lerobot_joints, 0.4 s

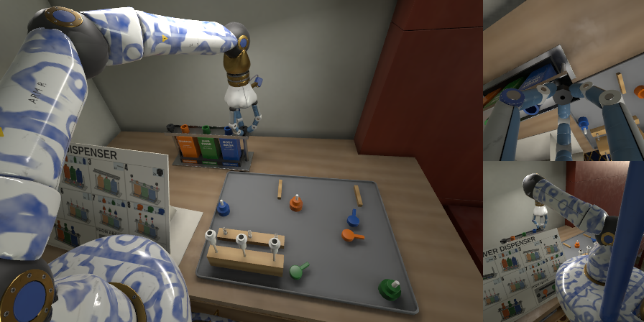R joints -22 68 -65 73 61 75 104, 624 -101 146, 0 0 -100, -83 -55 0, 19, tips 0 -19 146, 14 9 146, -14 9 146. Torso joints 574. Base. Camera 65 -242 538, 71 21 -68, 20 -98 -9
{"j1.pos": -22.1, "j2.pos": 68.0, "j3.pos": -65.3, "j4.pos": 73.1, "j5.pos": 60.8, "j6.pos": 74.6, "j7.pos": 104.2, "grip.pos": 13, "thumb_x.pos": 0.0, "thumb_y.pos": -18.7, "thumb_z.pos": 146.0, "index_x.pos": 14.0, "index_y.pos": 9.1, "index_z.pos": 145.7, "middle_x.pos": -14.3, "middle_y.pos": 9.2, "middle_z.pos": 145.9, "t1.pos": 573.6, "forward.pos": 0.0, "left.pos": 0.0, "turn_left.pos": 0.0}

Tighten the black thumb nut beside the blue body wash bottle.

{"j1.pos": -23.6, "j2.pos": 71.0, "j3.pos": -70.4, "j4.pos": 72.7, "j5.pos": 65.5, "j6.pos": 78.0, "j7.pos": 152.8, "grip.pos": 3, "thumb_x.pos": 0.0, "thumb_y.pos": 1.4, "thumb_z.pos": 135.5, "index_x.pos": -6.2, "index_y.pos": -6.7, "index_z.pos": 131.6, "middle_x.pos": 5.9, "middle_y.pos": -9.4, "middle_z.pos": 129.9, "t1.pos": 572.5, "forward.pos": 0.1, "left.pos": 0.1, "turn_left.pos": 0.0}
